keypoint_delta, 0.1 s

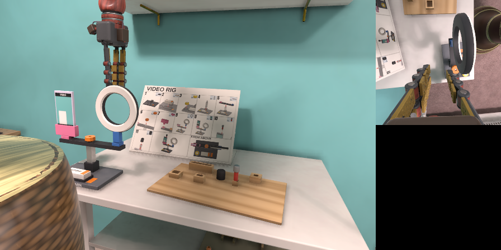R -231 53 800, -1 100 0, -38 -1 -92, 32. Camera 1142, 1 22 98, 100 -3 0

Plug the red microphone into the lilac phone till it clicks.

R556520495503499501501500502
